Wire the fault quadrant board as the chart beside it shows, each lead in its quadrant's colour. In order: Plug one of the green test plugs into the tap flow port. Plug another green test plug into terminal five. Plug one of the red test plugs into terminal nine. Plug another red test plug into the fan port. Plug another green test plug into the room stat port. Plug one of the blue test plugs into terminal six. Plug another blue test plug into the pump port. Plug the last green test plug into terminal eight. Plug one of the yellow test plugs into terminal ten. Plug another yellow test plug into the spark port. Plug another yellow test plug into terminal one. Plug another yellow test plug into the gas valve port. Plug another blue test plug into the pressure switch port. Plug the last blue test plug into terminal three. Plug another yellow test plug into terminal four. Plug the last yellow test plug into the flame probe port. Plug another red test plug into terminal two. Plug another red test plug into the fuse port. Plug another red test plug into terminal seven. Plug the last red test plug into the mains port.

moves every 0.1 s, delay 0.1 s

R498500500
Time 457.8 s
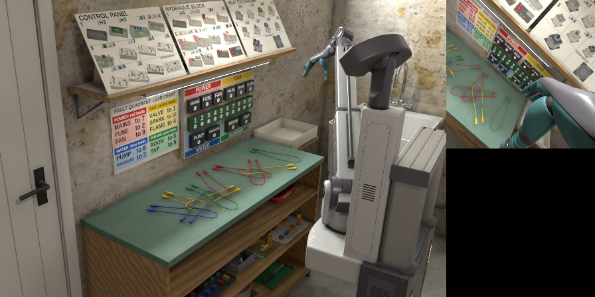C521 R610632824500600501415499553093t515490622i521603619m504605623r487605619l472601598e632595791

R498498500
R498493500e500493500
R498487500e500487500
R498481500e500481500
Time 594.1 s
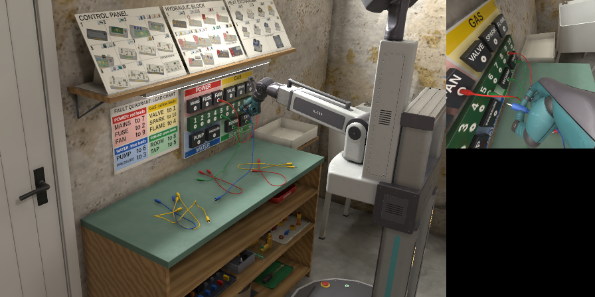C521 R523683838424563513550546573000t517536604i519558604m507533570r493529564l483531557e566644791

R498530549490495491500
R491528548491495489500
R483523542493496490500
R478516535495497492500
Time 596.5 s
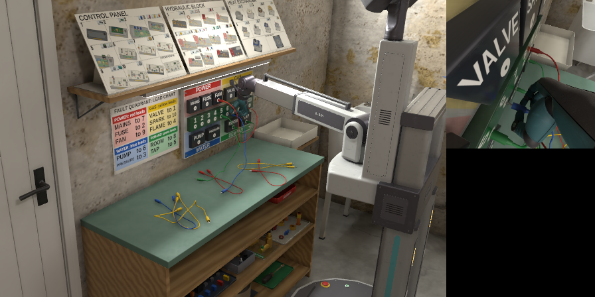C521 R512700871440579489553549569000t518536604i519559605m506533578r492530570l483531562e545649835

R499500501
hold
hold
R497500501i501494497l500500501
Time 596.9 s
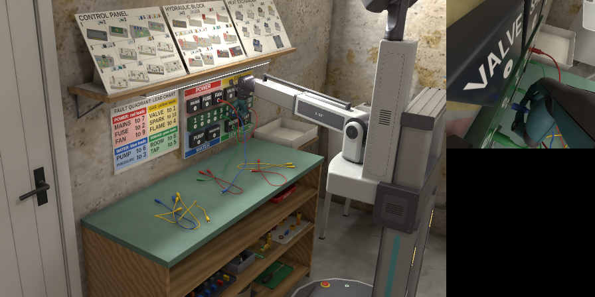C521 R511700871440579489553549569000t518536604i519559605m506533578r492530570l483531562e545649836

R495500502t500506497i501491495m500500499r500500498
R493500503t501510495i502488493m500500497r500500496l501500498
R492501504t502512494i503486492m500499496r500499496l501500497
R491501504t502514492i503485490m500499496r500499496l501500496
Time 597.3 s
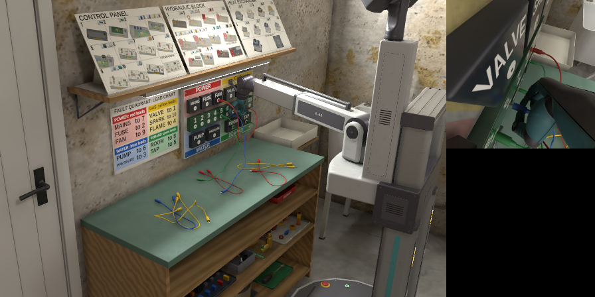C521 R510700872440579489553549569000t517536603i519559604m506533577r492530569l483531562e544649836

R491501504t503515491i504484489m500499496r500500496
R491500504t504517490i504483488
R491499503t504518489i504481486m500500497r499500497l501500499
hold
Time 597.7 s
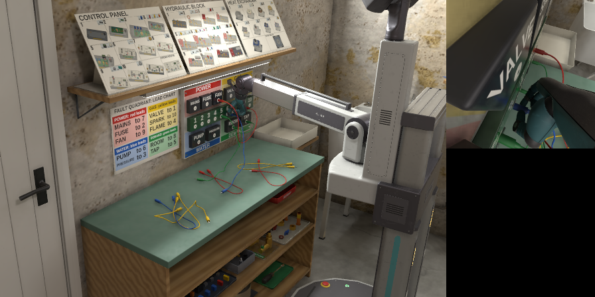C521 R509700873440579489553549569000t516537603i519558604m507532572r492529565l483531558e542649838

Rt504518489
hold
hold
R497499500t502509495i502490494r500500499l501500500
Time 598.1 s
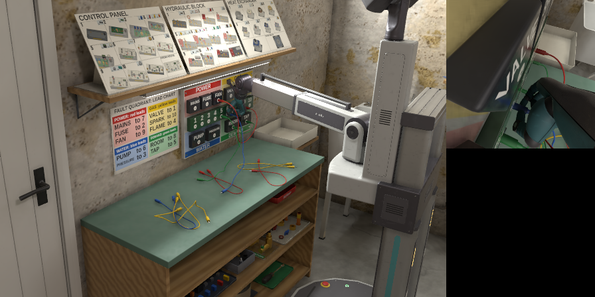C521 R508700873440579489553549569000t516537603i519558604m507532570r492529564l483531557e542649838

R499499498t499500500i499500500r500500501l500500501
R499500498t500499500i500501500r500500501l500500501
Rr499500500l501500500
Rt499499500r500500499l501500500
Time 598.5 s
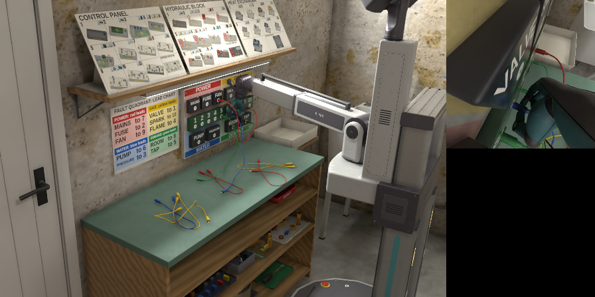C521 R508700873440579489553549569000t516537604i518561605m507532570r492529565l482531557e542649837

Rt499498500i500500499
Rt499494501i499503500m500500501r500501500l500500501
Rt501493500i499506500m500500503r499501506l500500502
Rt502496500i499506500m500502511l500501509
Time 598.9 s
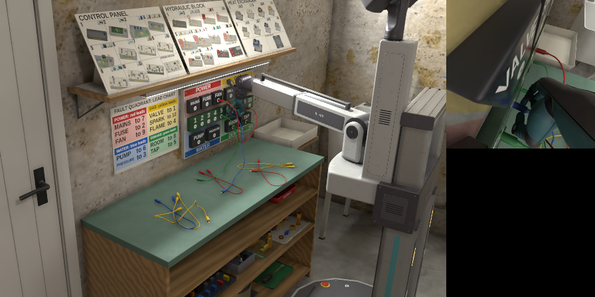C521 R508700872440579489553549569000t515532604i518563605m507532570r492529565l482531557e542649837

Ri500503500m500501508r500500504l500500506
R501499500t501498500i500501500m500501508r500502507l500501505
R504496500t500495500i499503500m500501506r500502506
R510494498t500492502i499507500r499502506l500501502
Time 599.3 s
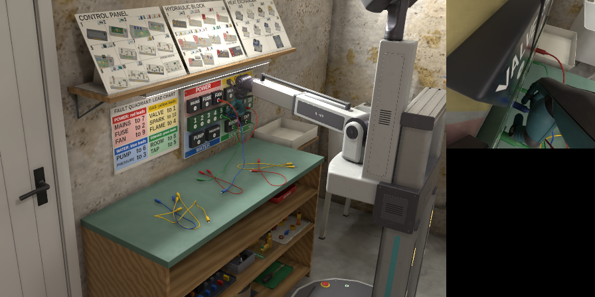C521 R509699872440579489553549569007t517529604i518568605m507533580r492530573l482531564e542648837

R518493492500499500500t499493501i499507500l500501506
R525493485500497500500m500501502
R530494478501494501500m500502503
R532496472501490501500
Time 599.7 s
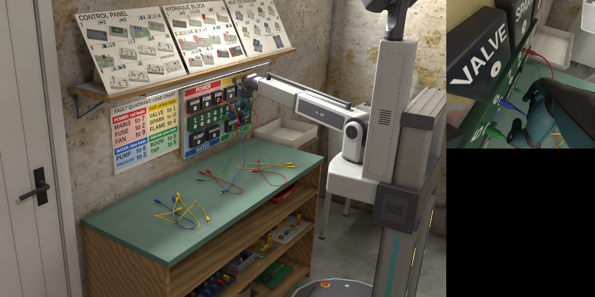C521 R517696868440579487550549571019t517521605i517575605m507534585r491532578l482532569e549646833

R530499466501485501500
R526503462502482501500
R521506460503482501500
R516508459503482501500
